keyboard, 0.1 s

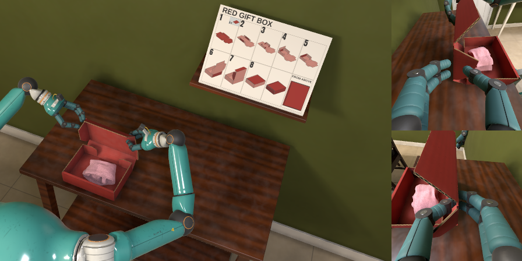R -95 1300 1074, -74 56 37, 34 -16 93, 0, tips 0 -6 144, 12 7 146, -12 7 146. L -307 1296 1144, 83 50 -24, -34 12 -93, 22, tips 0 20 146, 12 -19 147, -12 -19 147. Base. Camera 1455, 10 74 66, 99 -13 0

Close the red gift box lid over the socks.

L> d5 f4 s1
